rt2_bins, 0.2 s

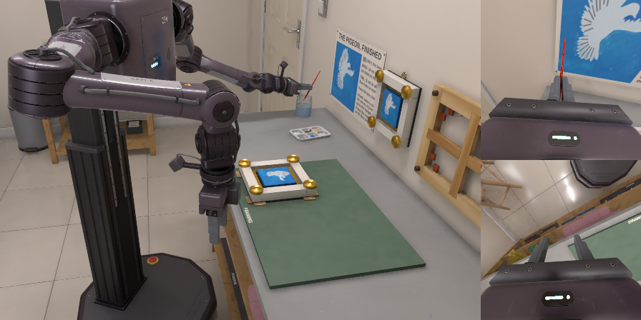R 421 -340 171, 0 0 -100, -9 100 0, 52. L 434 786 132, 76 62 -18, 63 -78 0, 3. Base. Camera 677 -1014 725, -26 84 -47, 95 30 1

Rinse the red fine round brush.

0 128 128 128 128 128 128 135 131 131 128 128 128 128 255 128 128 128
